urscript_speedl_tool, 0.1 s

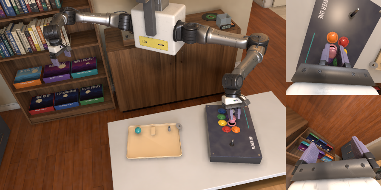R -547 770 1232, 1 100 -2, -43 -2 -90, 94. L 354 926 842, 5 90 -44, -99 0 -11, 23. Base. Camera 1860, -6 66 75, 100 10 0

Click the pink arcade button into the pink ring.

speedl(in_tool([0.000, 0.000, 0.000, 0.00, 0.00, 0.00]), a=5) # right
rq_move(0) # right
speedl(in_tool([0.000, 0.000, 0.000, 0.00, 0.00, 0.00]), a=5) # left
rq_move(222) # left
set_base([0.000, 0.000, 0.00])
